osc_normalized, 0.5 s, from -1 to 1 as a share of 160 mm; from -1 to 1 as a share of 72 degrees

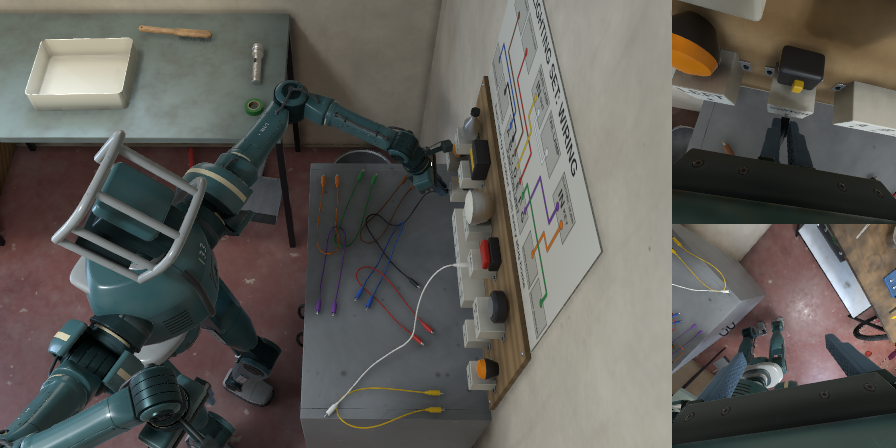R 321 -253 1340, 0 0 -100, 0 -100 0, 110. L 447 623 1013, 51 24 -83, 44 -90 1, 11. Base. Camera 671 -365 2421, -26 46 -85, 88 47 -1

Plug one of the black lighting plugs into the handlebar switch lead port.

[0.000, 0.000, 0.000, 0.000, 0.000, 0.000, -1.00, -0.061, -0.033, 0.026, 0.000, 0.000, 0.000, 1.00, 0.003, 0.002, -0.001]
